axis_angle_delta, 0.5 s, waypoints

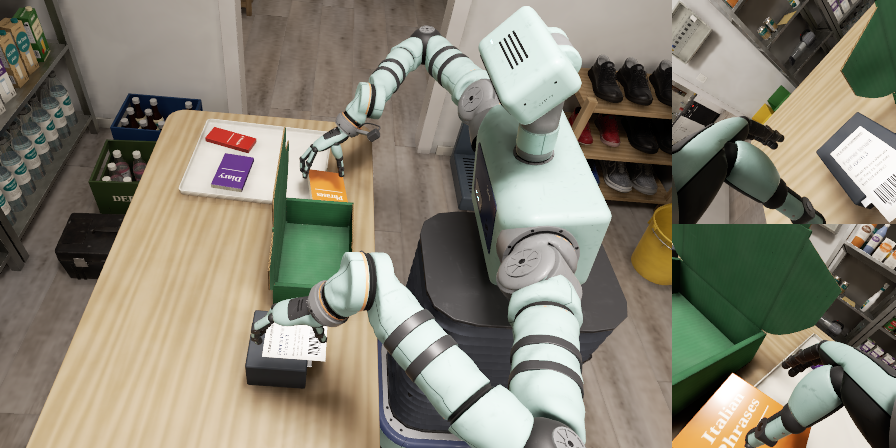R 435 -201 97, -1 27 -96, 99 17 4, 75, tips 13 -4 105, 18 84 106, 3 83 106. L 470 303 203, 0 0 -100, -100 0 0, 81, tips 13 10 103, 18 -89 104, 3 -90 105. Base. Camera 444 709 919, -4 -67 -74, -100 -3 8

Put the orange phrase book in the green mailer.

right position: -1.8 -1.2 -3.6; rotation: 0.29 -0.95 0.11 11.8; gripper: 8.1; thumb: 0.0 -1.8 -0.8; index: 0.0 1.6 -0.8; middle: 0.0 1.7 -0.7
left position: 0.0 0.1 0.0; rotation: 0.74 -0.60 0.32 0.1
base: 0.0 0.0 0.0
